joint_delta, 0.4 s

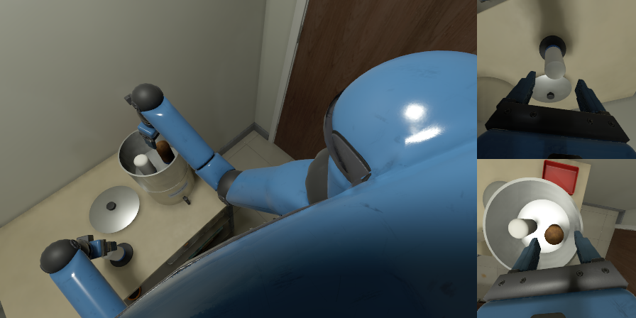R joints -14 27 99 0 -110 166, 600 -88 337, 27 7 -96, 46 -89 7, 67. L joints 9 -7 111 0 -90 -30, 442 272 166, 25 4 -97, 34 93 13, 79. Torso joints 819. Base. Head -37 60. Camera 82 -41 948, 40 -30 -87, -61 -80 0

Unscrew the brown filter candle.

R500499503500499499500 L498576370500425502497 B500500500
